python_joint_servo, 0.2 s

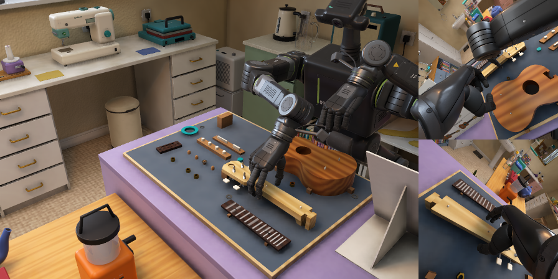R joints 111 -11 -91 56 -115 80 -111, 607 145 55, 1 -1 -100, 100 0 1, 66, tips 15 6 124, 24 87 126, 6 88 125, -10 40 66, -22 39 60. L joints 122 56 -71 123 87 -97 62, 425 199 182, 0 0 -100, -100 8 0, 8, tips 17 -30 107, 18 -62 108, 6 -44 74, -10 -40 66, -22 -39 60. Torso joints 163. Base. Camera 1246 668 686, -55 -66 -51, -77 64 -1
right.servo_j([1.930, -0.192, -1.580, 0.977, -2.010, 1.389, -1.930])
right.gripper.move(0.066)
right.move_thumb(0.015, 0.006, 0.124)
right.move_index(0.024, 0.087, 0.126)
right.move_middle(0.006, 0.088, 0.125)
right.move_ring(-0.010, 0.040, 0.066)
right.move_little(-0.022, 0.039, 0.060)
left.servo_j([2.128, 0.972, -1.240, 2.143, 1.519, -1.698, 1.075])
left.gripper.move(0.008)
left.move_thumb(0.017, -0.030, 0.107)
left.move_index(0.018, -0.062, 0.108)
left.move_middle(0.006, -0.044, 0.074)
left.move_ring(-0.010, -0.040, 0.066)
left.move_little(-0.022, -0.039, 0.060)
torso.move(0.163)
base.move(0.000, 0.000, 0.000)

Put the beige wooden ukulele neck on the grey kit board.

right.servo_j([1.926, -0.191, -1.583, 0.979, -2.012, 1.385, -1.927])
right.gripper.move(0.067)
right.move_index(0.024, 0.088, 0.126)
right.move_middle(0.006, 0.087, 0.125)
right.move_little(-0.021, 0.039, 0.060)
left.gripper.move(0.003)
left.move_thumb(0.017, -0.033, 0.107)
left.move_index(0.018, -0.057, 0.108)
left.move_middle(0.006, -0.044, 0.075)
left.move_ring(-0.010, -0.041, 0.066)
left.move_little(-0.021, -0.039, 0.060)
